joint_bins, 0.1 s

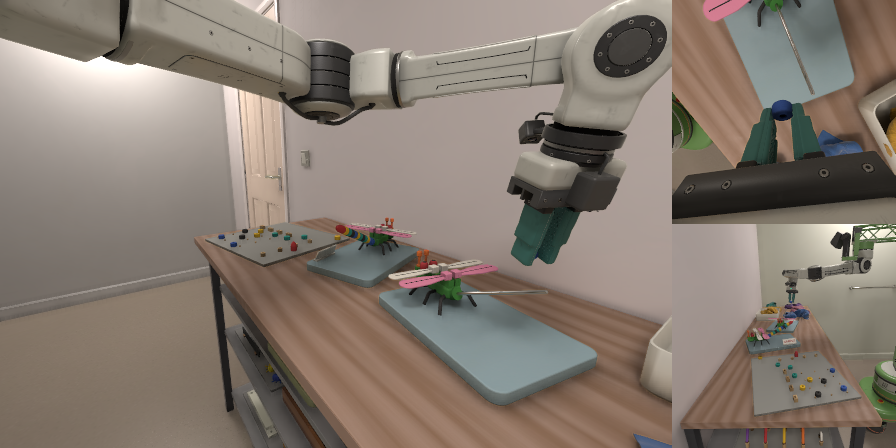R joints -40 83 88 83 -71 -101 54, 866 21 198, 2 26 -97, 100 -10 0, 21. Torso joints 517. Base. Camera 524 -268 325, 26 94 -23, 96 -27 -1

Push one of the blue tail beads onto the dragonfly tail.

138 128 132 117 134 125 124 37 128 128 128 128
